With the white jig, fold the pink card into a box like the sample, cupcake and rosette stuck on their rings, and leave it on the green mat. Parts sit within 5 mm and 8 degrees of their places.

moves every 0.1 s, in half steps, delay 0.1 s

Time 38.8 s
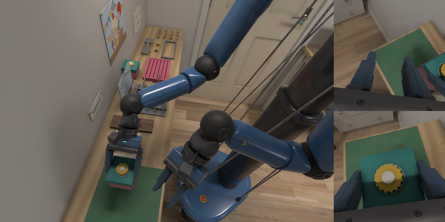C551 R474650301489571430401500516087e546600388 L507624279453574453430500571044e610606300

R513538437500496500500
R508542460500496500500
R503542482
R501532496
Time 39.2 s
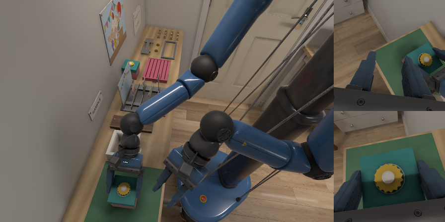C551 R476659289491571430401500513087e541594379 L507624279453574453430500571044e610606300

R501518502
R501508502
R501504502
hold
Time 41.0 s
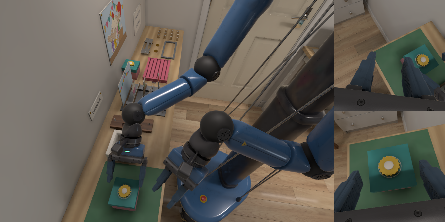C551 R477651298491571430401500513094e547599385 L507624279453574453430500571044e610606300

R503460528
R501476516
hold
hold
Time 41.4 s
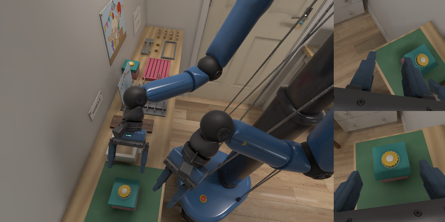C551 R478642304491571430401500513094e550602390 L507624279453574453430500571044e610606300

R500500500
hold
hold
hold
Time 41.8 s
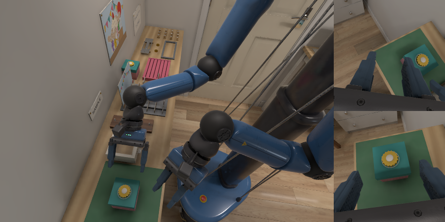C551 R478642304491571430401500513094e550602390 L507624279453574453430500571044e610606300

hold
hold
hold
hold
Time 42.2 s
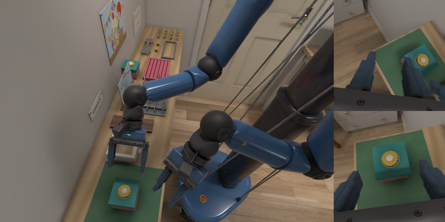C551 R478642304491571430401500513094e550602390 L507624279453574453430500571044e610606300

done
